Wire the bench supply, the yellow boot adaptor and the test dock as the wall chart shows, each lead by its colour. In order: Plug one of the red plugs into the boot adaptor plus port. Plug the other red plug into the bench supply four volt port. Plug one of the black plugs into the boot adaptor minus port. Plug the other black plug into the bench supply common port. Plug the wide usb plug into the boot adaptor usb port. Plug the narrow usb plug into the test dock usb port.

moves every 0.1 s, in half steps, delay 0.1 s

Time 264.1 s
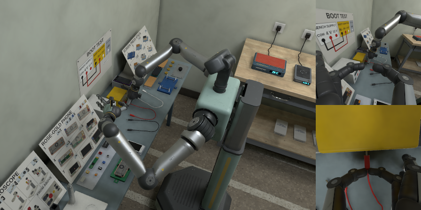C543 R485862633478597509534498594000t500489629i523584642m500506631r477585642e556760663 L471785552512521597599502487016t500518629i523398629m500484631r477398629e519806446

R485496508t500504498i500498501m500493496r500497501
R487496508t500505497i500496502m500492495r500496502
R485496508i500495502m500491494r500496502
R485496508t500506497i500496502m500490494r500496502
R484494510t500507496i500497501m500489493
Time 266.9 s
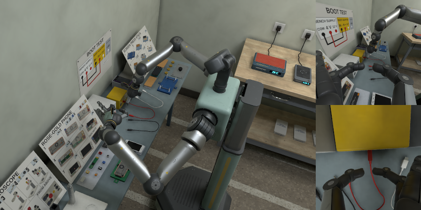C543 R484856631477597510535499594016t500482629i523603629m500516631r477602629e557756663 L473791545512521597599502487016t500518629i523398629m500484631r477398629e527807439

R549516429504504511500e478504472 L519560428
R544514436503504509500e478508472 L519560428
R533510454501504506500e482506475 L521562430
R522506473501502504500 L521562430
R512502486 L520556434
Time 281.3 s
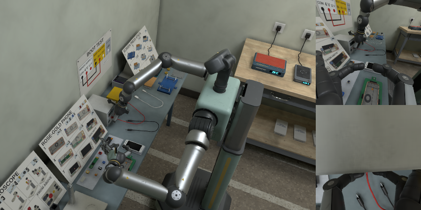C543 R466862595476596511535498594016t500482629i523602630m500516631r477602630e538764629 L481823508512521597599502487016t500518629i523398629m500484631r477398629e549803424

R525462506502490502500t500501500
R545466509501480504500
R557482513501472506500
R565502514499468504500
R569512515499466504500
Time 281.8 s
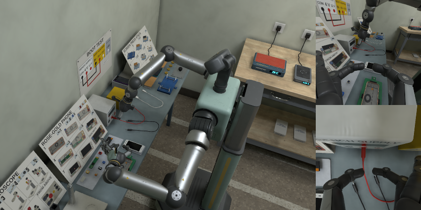C543 R474855596471595508522498597016t500482629i523602629m500516631r477602629e543757639 L481822508512521597599502487016t500518629i523398629m500484631r477398629e549803424

R567512512499466506500
R563510512499470506500
R557508511499472506500
R543506509499478504500
R527504506500486502500
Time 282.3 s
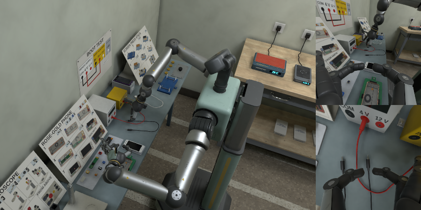C543 R491858599465594499492498600016t500482629i523602629m500516631r477602629e551756655 L481822508512521597599502487016t500518629i523398629m500484631r477398629e549803423

R514502504
hold
R504498501
R504498501
hold
hold
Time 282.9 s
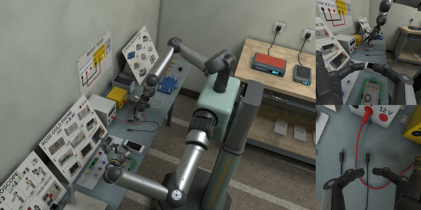C543 R495859599464593497486498599016t500482629i523602629m500516631r477602629e553756658 L481822508512521597599502487016t500518629i523398629m500484631r477398629e549803423

R500504500500506500500
R498510500500512500500
R496520497500518500500
R494530497500520500500
R496538497500514500500
R500540500e486524484
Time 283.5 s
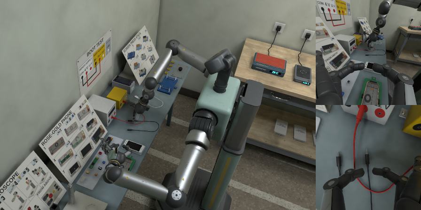C543 R494863599464593501498498600016t500482629i523602629m500516631r477602629e550759655 L481822508512521597599502487016t500518629i523398629m500484631r477398629e549803423

R504532501500502500500
R502518500
R502510502
R504506503
hold
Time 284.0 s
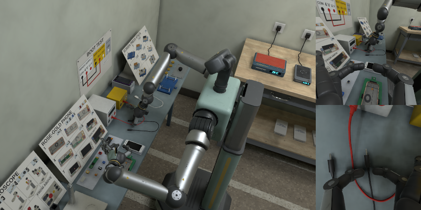C543 R493870599464593503501498600016t500483628i523602629m500516631r477604628e548763653 L481822508512521597599502487016t500518629i523398629m500484631r477398629e549803423

Rt500501501m500498500
Rt500504501m500495500
hold
Rt500504501m500495500
Rt500503501m500495500
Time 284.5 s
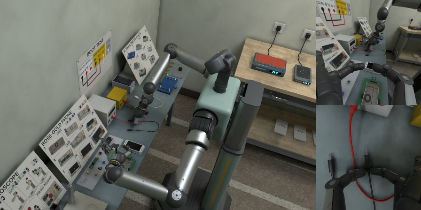C543 R493870598465593503501498600010t500485628i523602629m500512631r477604627e548763652 L481822508512521597599502487016t500518629i523398629m500484631r477398629e549803424

Rt500503501m500495500
Rt500503500m500495500
Rt500503500m500495500
Rt500500499m500497499
Rt500503498i500496503m500493496r500496504
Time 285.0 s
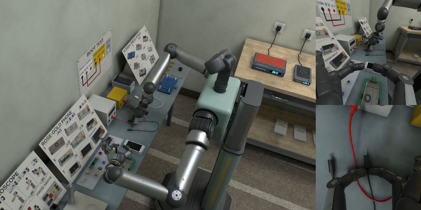C543 R493870599464593503501498600001t500488629i523602629m500507631r477604627e548763652 L481822508512521597599502487016t500518629i523398629m500484631r477398629e549803424

Rt500506497i500494505m500490494r500494505
Ri500494505m500490494
Ri500494505r500494505
R504504503498500502500i500494505r500494505
Ri500493505m500490494
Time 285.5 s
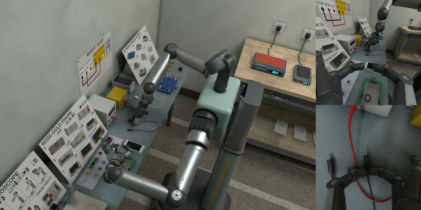C543 R493870599465593503501497600000t500488628i523595635m500506630r477603628e548763652 L481822508512521597599502487016t500518629i523398629m500484631r477398629e549803424

Ri500493504
Ri500493504r500494505
R504502503i500493504
R504488503i500493504
R502470500t500506497i500493504r500494505
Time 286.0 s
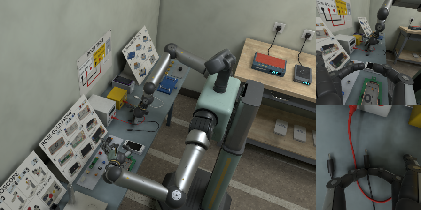C543 R493870599464593503501497600000t500488628i523585642m500506630r477602629e548763652 L481822508512521597599502487016t500518629i523398629m500484631r477398629e549803424

R502442500i500494503r500494505
R499424508498502500500t500504498m500493496r500494505
R491438533500514500500t500503499i500499500m500495498r500493505
R481462560500526500500i500502499r500493504
R474486575498530498500i500504498m500495497r500493504
